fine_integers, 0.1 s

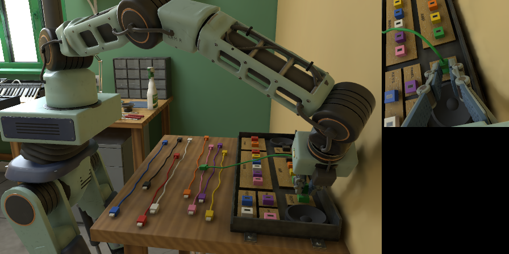R 628 -118 61, 0 66 -75, 100 0 0, 15. Base. Camera 491 -766 384, -17 94 -29, 98 17 -1
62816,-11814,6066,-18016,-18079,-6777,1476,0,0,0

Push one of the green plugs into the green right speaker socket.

62813,-11813,5183,-18022,-18079,-6764,0,-9,-16,-1
